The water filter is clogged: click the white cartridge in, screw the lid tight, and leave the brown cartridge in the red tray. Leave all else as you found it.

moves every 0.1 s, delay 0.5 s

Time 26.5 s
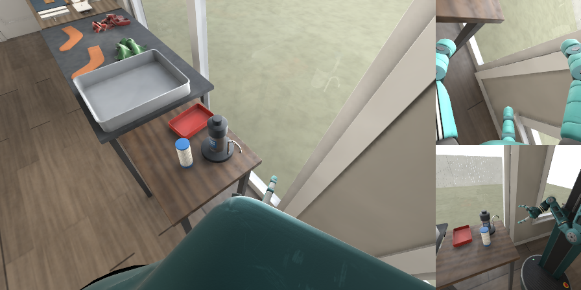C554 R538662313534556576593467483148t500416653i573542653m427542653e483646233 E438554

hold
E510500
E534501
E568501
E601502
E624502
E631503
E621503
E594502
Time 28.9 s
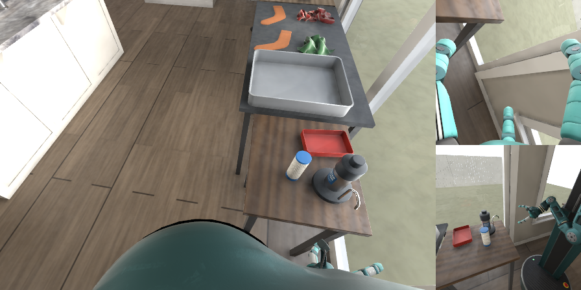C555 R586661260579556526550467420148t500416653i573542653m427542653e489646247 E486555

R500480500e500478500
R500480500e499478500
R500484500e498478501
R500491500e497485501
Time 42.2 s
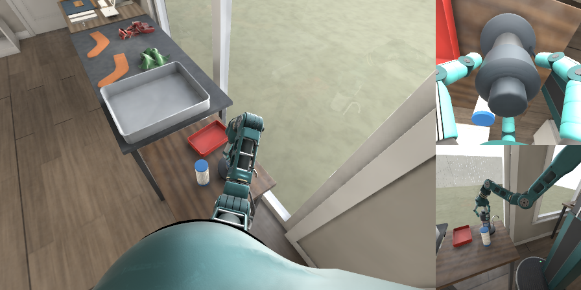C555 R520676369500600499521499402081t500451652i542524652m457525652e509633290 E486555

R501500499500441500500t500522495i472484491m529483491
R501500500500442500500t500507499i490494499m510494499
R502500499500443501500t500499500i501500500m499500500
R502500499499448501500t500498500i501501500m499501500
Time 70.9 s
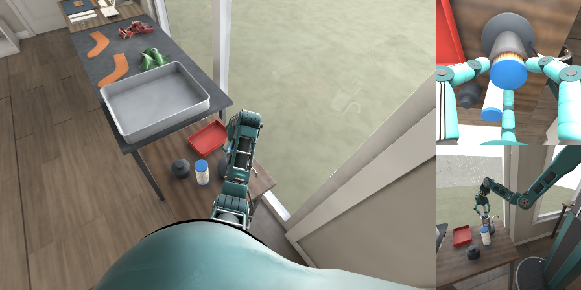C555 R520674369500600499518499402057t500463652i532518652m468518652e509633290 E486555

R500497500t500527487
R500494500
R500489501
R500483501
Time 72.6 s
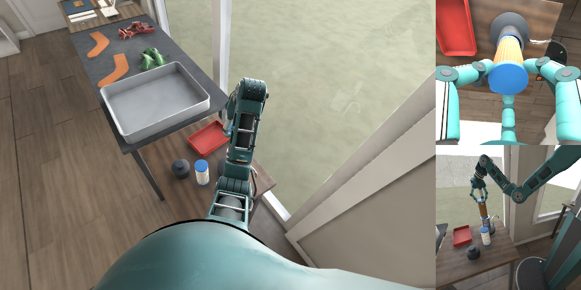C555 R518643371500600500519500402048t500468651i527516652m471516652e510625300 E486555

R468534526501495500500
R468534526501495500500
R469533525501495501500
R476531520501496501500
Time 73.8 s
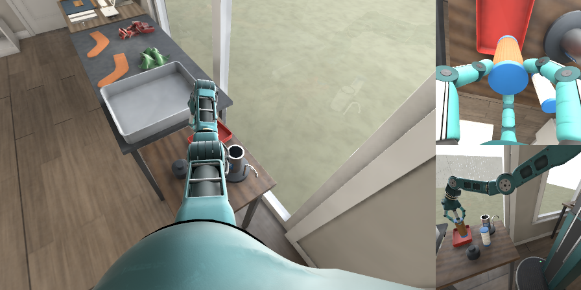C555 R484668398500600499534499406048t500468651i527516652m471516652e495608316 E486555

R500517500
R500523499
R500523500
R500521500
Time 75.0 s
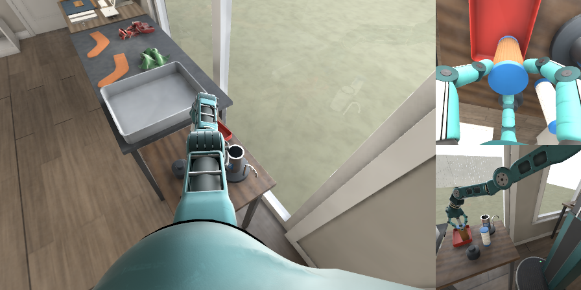C555 R485681398500600500534500406048t500468651i527516651m471516652e494603319 E486555

R500499500t500499500i501500500m499500500
Rt500499500i501501500m499501500
Rt500499499i501501499m499501499
Rt500495500i505503500m496502500
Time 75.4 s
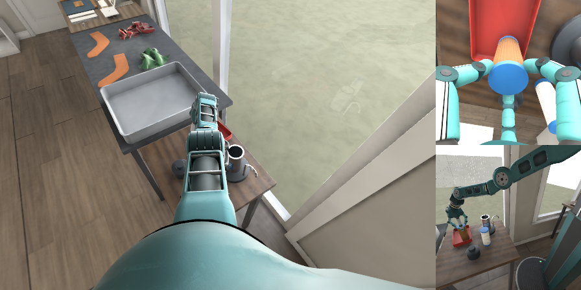C555 R484681398500600500534500406048t500468651i528516652m471517652e494602319 E486555

R500498499t500489500i510506500m490506500
R500489497501499500500t500491501m492505500
R500481495m495503500
R501481489503498499500
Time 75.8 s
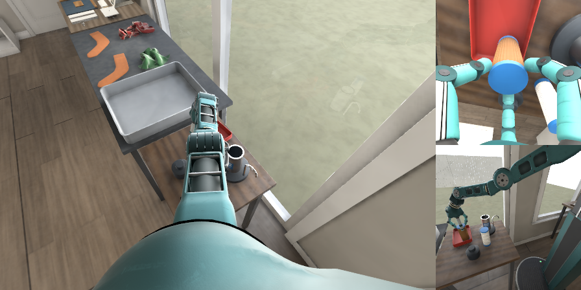C555 R484681398500600500534500406053t500465652i530517652m469518652e494603319 E486555

R501487480506497499500t500499500
R501494472508496499500
R501495471508496500500
R501495466510495500500
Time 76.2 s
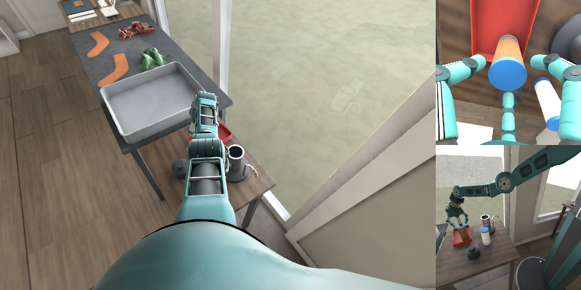C555 R484678397500600501535501406073t500456652i538522652m461523652e494607317 E486555

R502494457512493499500
R502494449514492499500
R502493445516492499500
R502494443517491499500
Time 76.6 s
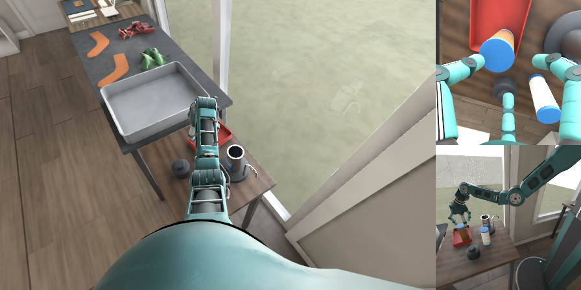C555 R485673389501599510539509408075t500454652i540523652m461523652e495622304 E486555

R502494444517491499500
R502494450516492499500
R502496459514493499500
R502499469513493499500
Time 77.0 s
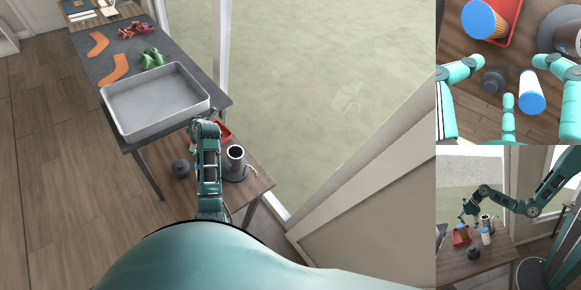C555 R486670372500596529548525416075t500454652i540523652m461523652e497638281 E486555

R501501476514492499500
R501501483513493499500
hold
R501501498
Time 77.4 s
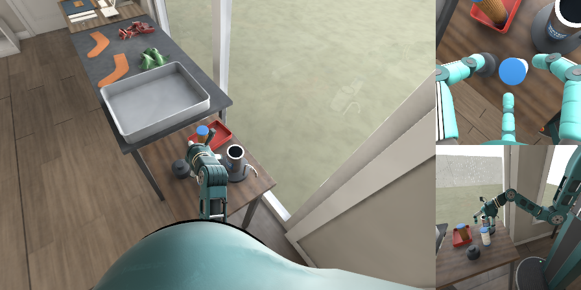C555 R486667350496586551558543431075t500454652i540523652m460523652e498646250 E486555

R500501501500500500500
hold
R500500500
R500501502497500500500
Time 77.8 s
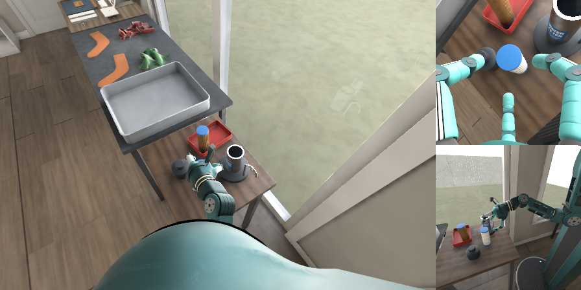C555 R487666341492576565564554445075t500454652i540523652m460523652e497646231 E486555

R499503506491501499500
R498505511485502499500
R498506513482502499500
R499506513481502498500
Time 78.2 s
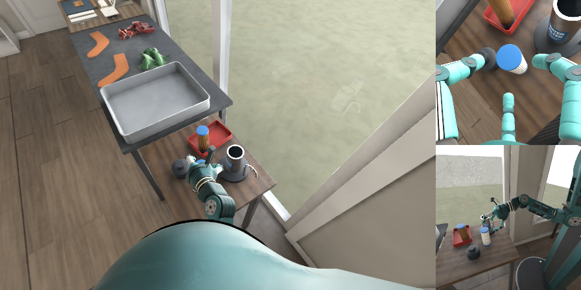C555 R487667341492576565565554446075t500454652i540523652m460523652e497645229 E486555

R499506512482502498500
R499506512482503498500
R498506512482503499500
R498506512482502499500
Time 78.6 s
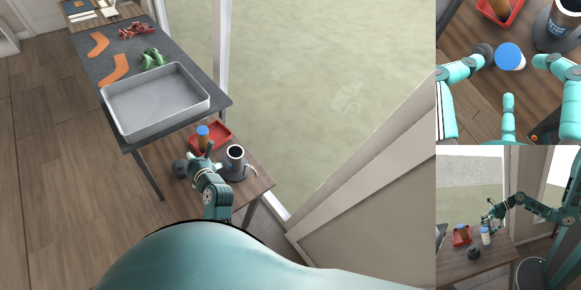C555 R486668344494584554564545438075t500454652i540523652m460523652e498646237 E486555

R499506512482502499500
R499508511484502498500t500505500i496498500m504498500
R499510510487501499500t500507499i492495499m509495499
R499514506491501499500t500501500i499500500m501500500
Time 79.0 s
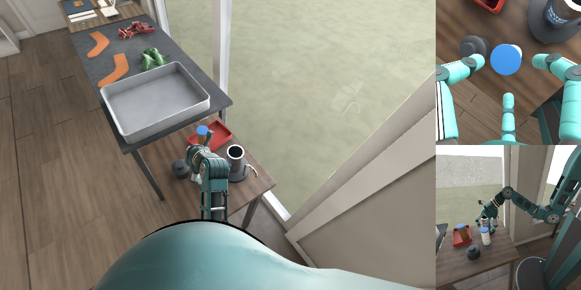C555 R486671349497595530563525426075t500454652i540523652m460523652e498646255 E486555

R500518503t500503501i497498501m503498501
R499517501499500500500t500508501i494496501m506497501
R500510500t500512500i490494500m510494500
Rt500504499i495497499m505497499
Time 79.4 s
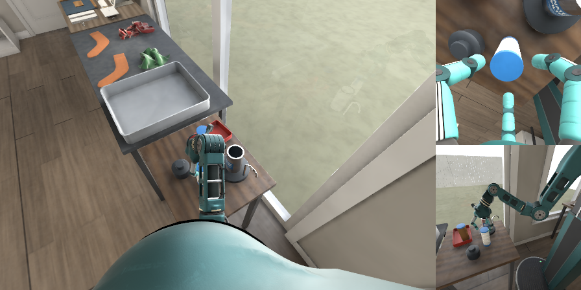C555 R485675352500600506561505421070t500457652i538522652m462522652e498642271 E486555

Rt500513495i483490493m518490493
Rt500525489i470483484m531482483
R500500500t500530486i464479478m537479477
R500493500i465480479m536479478
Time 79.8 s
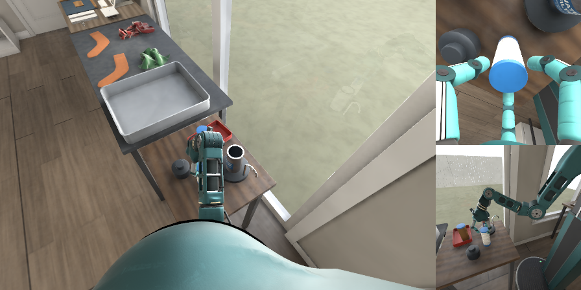C555 R485681354500600500560500420056t500464653i532518653m468518653e498641276 E486555

R502481501500501500500t500528487
R507468504500504500500
R514458506500508500500
R520452509500510500500
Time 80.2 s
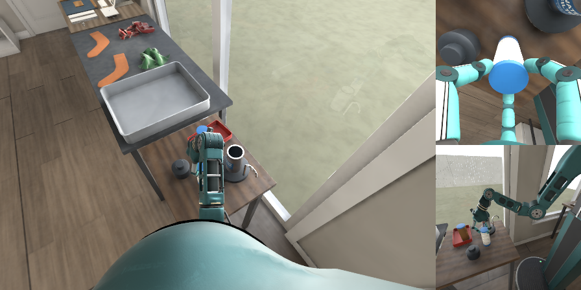C555 R485682354500600500560500420048t500468651i528516651m471517652e498641276 E486555

R522451510500511500500
R522452510500512500500
R522452509499512500500
R525455511499512499500
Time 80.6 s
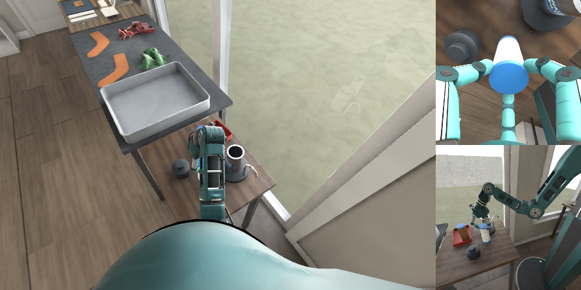C555 R487673355500600500557500418048t500468651i528516651m471517652e498640278 E486555

R531462514500512499500
R538473517500513500500
R544486519500512500500
R541498517500510500500
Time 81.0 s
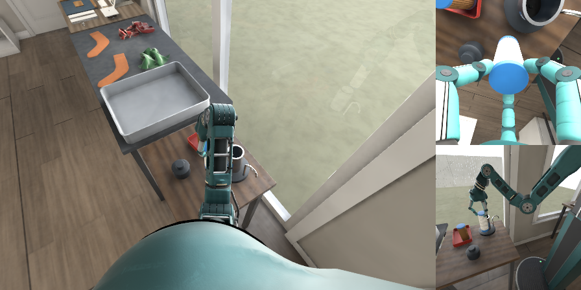C555 R496653358499600501543501410048t500468651i528516651m471517652e500635287 E486555

R528509511500506500500
R514513506500503499500
R504508502
hold
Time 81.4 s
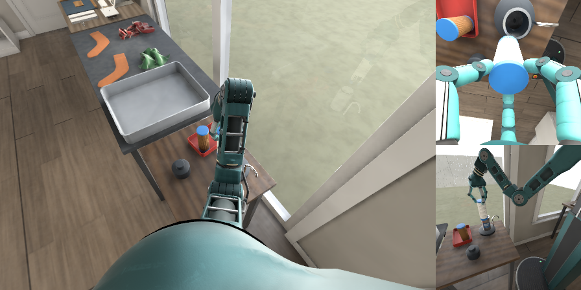C555 R510639365500600500526500403048t500468651i528516651m471517652e506627298 E486555

hold
hold
R500503500
R499507499
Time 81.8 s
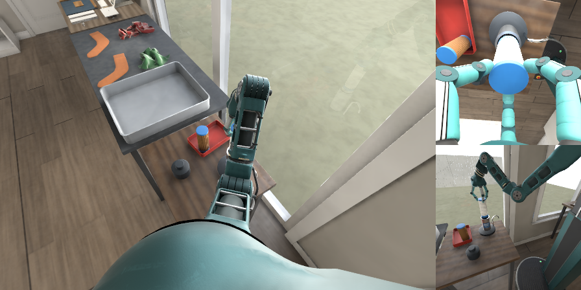C555 R520642369500600499518499402048t500468651i528516651m471517652e511624300 E486555

R498512499
R499516499
R500524500
R500532500
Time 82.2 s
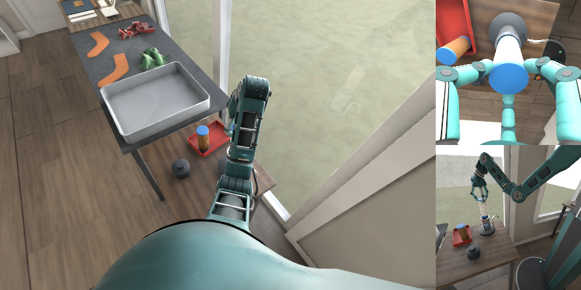C555 R520642369500600500518500402048t500468651i528516651m471517652e512624300 E486555

R500538500
R500539500500501501500
R500535500
R501530500
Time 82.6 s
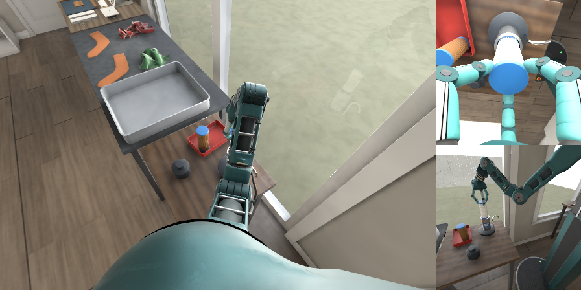C555 R520648369500600500518500402048t500468651i528516651m471517652e511626298 E486555

R500523500
R500517499
R500508500
R500504499
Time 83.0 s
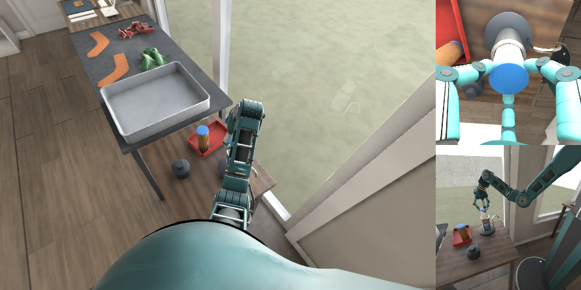C555 R520664369499600499517499402048t500468651i528516651m471517652e510630293 E486555

hold
hold
R500507500
R500513499
